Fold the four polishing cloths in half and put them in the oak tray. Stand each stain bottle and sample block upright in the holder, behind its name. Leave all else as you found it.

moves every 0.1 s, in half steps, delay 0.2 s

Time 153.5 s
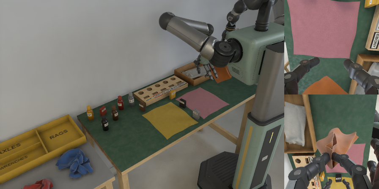C534 R636689655495600508557510419000t500489646i523578645m500505647r477577645e706595674 L594718625500600500442500582044t500532645i523397629m500470647r477398629e532615599

R502502482 L504500484
R502502487 L504500490
R501500493 L503498494
hold
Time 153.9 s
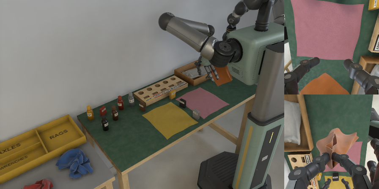C534 R636690650495600507557509419000t500489646i523578645m500505647r477577645e703595674 L594718622500600500442500582044t500532645i523397629m500470647r477398629e532616599

hold
hold
hold
hold
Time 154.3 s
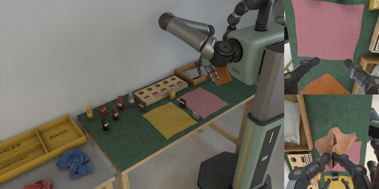C534 R636691649495600507557509419000t500489646i523578645m500505647r477577645e703595674 L595718621500600500442500582044t500532645i523397629m500470647r477398629e532616599

R503498497 L503500500
hold
hold
R501500499
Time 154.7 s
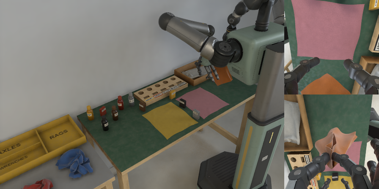C534 R636691649495600507557509419000t500489646i523578645m500505647r477577645e703595674 L595718622500600500442500582044t500532645i523397629m500470647r477398629e532616599

hold
hold
hold
hold
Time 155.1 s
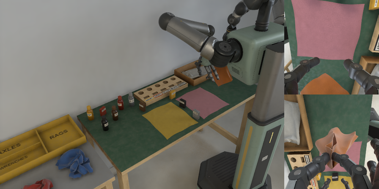C534 R636691649495600507557509419000t500489646i523578645m500505647r477577645e703595674 L595718622500600500442500582044t500532645i523397629m500470647r477398629e532616599

hold
hold
hold
hold
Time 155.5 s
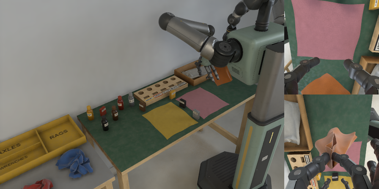C534 R636691649495600507557509419000t500489646i523578645m500505647r477577645e703595674 L595718622500600500442500582044t500532645i523397629m500470647r477398629e532616599

hold
hold
hold
hold
hold
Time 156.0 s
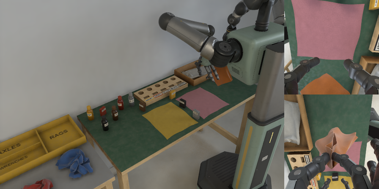C534 R636691649495600507557509419000t500489646i523578645m500505647r477577645e703595674 L595718622500600500442500582044t500532645i523397629m500470647r477398629e532616599

hold
hold
hold
hold
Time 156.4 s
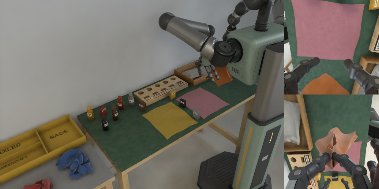C534 R636691649495600507557509419000t500489646i523578645m500505647r477577645e703595674 L595718622500600500442500582044t500532645i523397629m500470647r477398629e532616599

hold
hold
hold
hold
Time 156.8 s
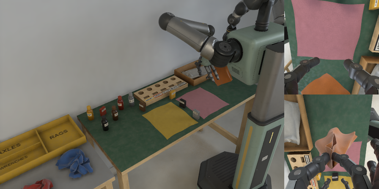C534 R636691649495600507557509419000t500489646i523578645m500505647r477577645e703595674 L595718622500600500442500582044t500532645i523397629m500470647r477398629e532616599

hold
hold
hold
hold
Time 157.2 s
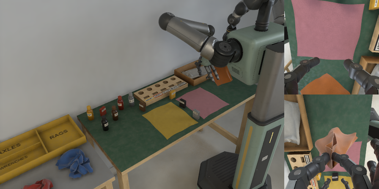C534 R636691649495600507557509419000t500489646i523578645m500505647r477577645e703595674 L595718622500600500442500582044t500532645i523397629m500470647r477398629e532616599

hold
hold
hold
hold
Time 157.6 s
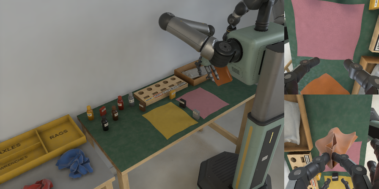C534 R636691649495600507557509419000t500489646i523578645m500505647r477577645e703595674 L595718622500600500442500582044t500532645i523397629m500470647r477398629e532616599

hold
R501498499500502500500 L503498497t500503500m500497500
R503498500500504500500 L504498499501500499500t500506500m500494500
R506498500500506500500 L504498501503500497500
R507500501500510500500 L506498503504500496500t500504500
R507500501500514500500 L508500503504500493500
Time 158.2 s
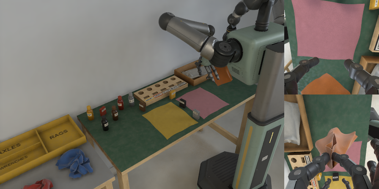C534 R636691650495600507556509418000t500489646i523578645m500505647r477577645e703595674 L595718622501600500442500582048t500534645i523397629m500468647r477398629e532616599

R507500504500516500500 L508500503506500492500
R507500504500518500500 L510500504506500492500
R510500504500520500500 L511498506507500490500
R510500504501522499500 L511498506507500490500
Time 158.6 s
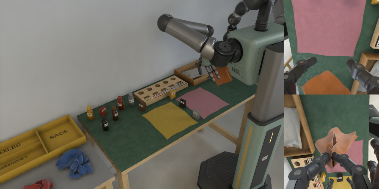C534 R638691651496600507548508413000t500489646i523578645m500505647r477577645e704595674 L596718623505600503442500582055t500537645i523397629m500464647r477398629e530617596

R510500504501522499500 L513500504507500490500
R510500504500522500500e507498499 L513500504507500490500
R511500506500522500500 L511500506507500490500
R511500506500522500500 L511500506507500490500
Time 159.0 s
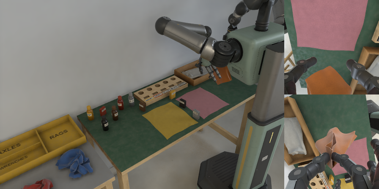C534 R639691652497600508533509406000t500489646i523578645m500505647r477577645e705596675 L599718625513599509442500582055t500537645i523397629m500464647r477398629e526620593

R510500504500522500500 L513500504509500492500
R511500506500522500500 L514500506507500490500
R511500506500522500500 L513500507509500489500
R511500506500522500500 L511500506507500490500e487510481
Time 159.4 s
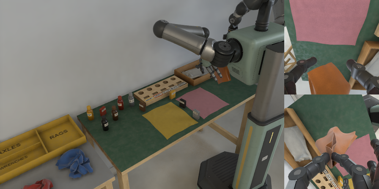C534 R641691654499600508517509402000t500489646i523578645m500505647r477577645e707596675 L601719626519597514442500582055t500537645i523397629m500464647r477398629e523623590

R508500503500522500500t500534478 L511498506507500490500
R510500504501522499500 L511498506507500490500
R511500506501522499500 L513500504507500490500
R510500507500522500500 L514500506509500489500
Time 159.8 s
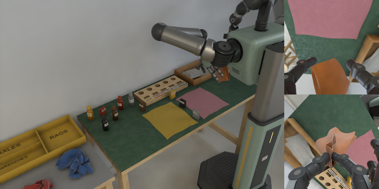C534 R643692655500600508501508400000t500489645i523578645m500505647r477577645e709597675 L604719628527594519442500582055t500537645i523397629m500464647r477398629e521626586

R508500506500522500500 L514500506509500489500
R510500504500522500500e506496497 L513500504507500490500
R511500506500522500500e509488492 L511500506507500490500
R511498506500522500500e510482487 L511500506507500490500
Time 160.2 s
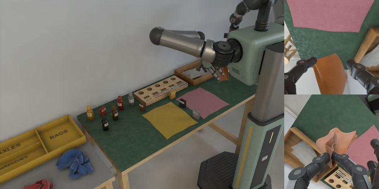C534 R645692657502600509484509402000t500490645i523578645m500505648r477577645e709597675 L607719630534591524442500582055t500537645i523397629m500464647r477398629e518630582

R511500506500522500500e509490492 L514500506507500490500
R510500504500520500500e507500499 L514500506507500490500
R511500506500522500500e506504503 L513500507507500490500
R511500506500522500500e506504503 L511500506507500490500
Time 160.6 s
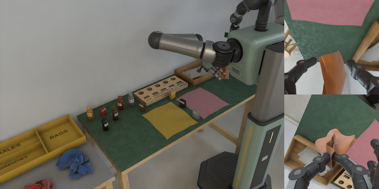C534 R647692658503600508468509406000t500490645i523578645m500506648r477577645e711595673 L609719632541587529442500582055t500537645i523397629m500464647r477398629e516635579

R511500506500522500500e506504503 L513500504507500490500
R510500504500522500500 L511500506507500490500
R510500504500522500500 L511500506507500490500
R510500504500520500500 L513500507509500489500
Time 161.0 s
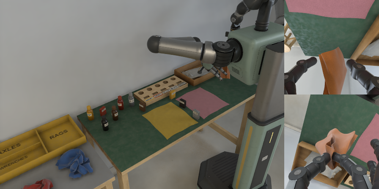C534 R650692660505600508452509413000t500490645i523578645m500505648r477577645e713595674 L612719633547582533442500582055t500537645i523397629m500464647r477398629e514639575

R510500507500520500500 L513500507509500489500
R510500507500522500500 L513500504507500490500
R511500506500522500500 L513500507507500490500
R511500506500522500500 L513500507507500490500
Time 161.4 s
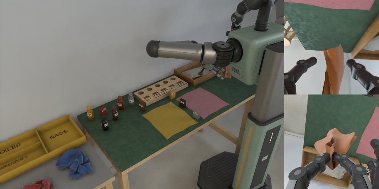C534 R651693661505600507439509421000t500490645i523578645m500505648r477577645e715596674 L614719635554576538442500582055t500537645i523397629m500464647r477398629e513644572

R510500504501522499500 L513500504507500490500
R508500503501518499500 L511500503507500493500
R508500503500516500500e506498497 L508500503507498493500
R508500503500512500500e506494494 L507500504504500493500
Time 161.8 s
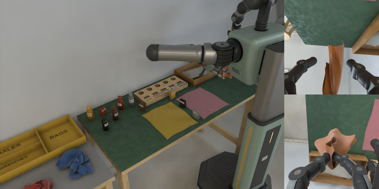C534 R653693663507600506426509433000t500490645i523578645m500505648r477577645e717598675 L617719637559570541442500582055t500537645i523397629m500464647r477398629e512648569

R506498503500510500500e504490493 L507500501503500494500
Re499490493 L506500500503500497500
R503498500501504501500e499490493
Re499494496 L503498500
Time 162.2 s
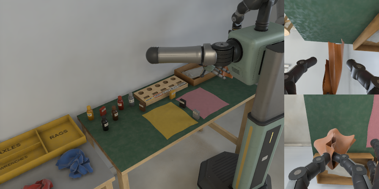C534 R655693664508600505420509441000t500490645i523578645m500505648r477577645e718596673 L618720638562565544442500582055t500537645i523397629m500464647r477398629e512651567

hold
hold
hold
hold
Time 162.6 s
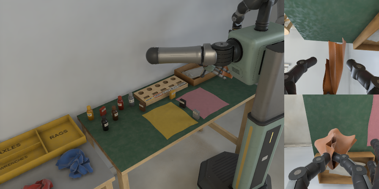C534 R655693664507600505419509442000t500490645i523578645m500505648r477577645e718595672 L619720638562565544442500582055t500537645i523397629m500464647r477398629e512652567

hold
hold
hold
hold
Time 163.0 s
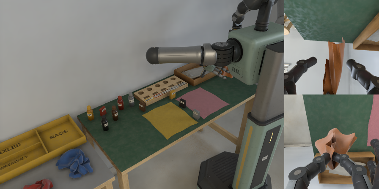C534 R655693664507600505419509442000t500490645i523578645m500505648r477577645e718595672 L619720638562565544442500582055t500537645i523397629m500464647r477398629e512652568

hold
hold
hold
hold
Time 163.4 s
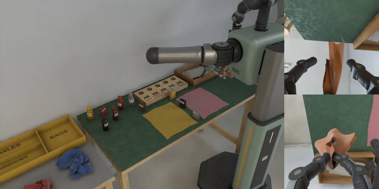C534 R655693664507600505419509442000t500490645i523578645m500505648r477577645e718595672 L619720638562565544442500582055t500537645i523397629m500464647r477398629e512652568

hold
hold
hold
hold
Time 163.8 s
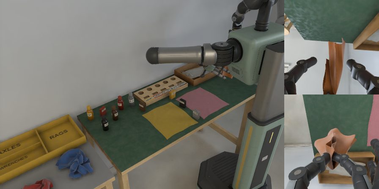C534 R655693664507600505419509442000t500490645i523578645m500505648r477577645e718595672 L619720638562565544442500582055t500537645i523397629m500464647r477398629e512652567

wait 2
L504500501
L506502506
L510504510
L514506514
L517508520
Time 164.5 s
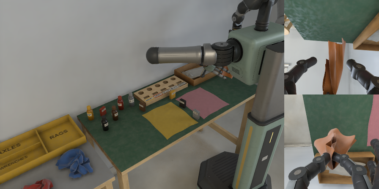C534 R655693664507600505419509442000t500490645i523578645m500505648r477577645e718595672 L619720639562565544442500582055t500537645i523397629m500464647r477398629e512652569

L518510524
L520510523501500499500
L520510523
L520510523e512506535
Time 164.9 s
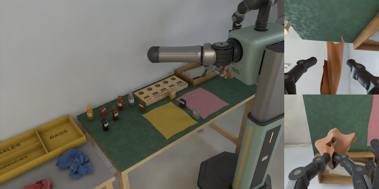C534 R655693664507600505419509442000t500490645i523578645m500505648r477577645e718595672 L623722644562565544442500582055t500537645i523397629m500464647r477398629e514654575

L520510523e515502538
L521510524
L520510526
L520512523
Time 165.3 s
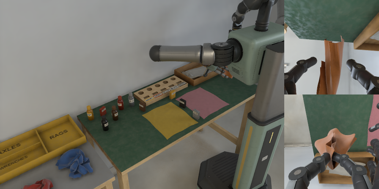C534 R655693664507600505419509442000t500490645i523578645m500505648r477577645e718595672 L627725649563564544442500582055t500537645i523397629m500464647r477398629e517655583

L520514520
L520516517
L521518516
L522518514
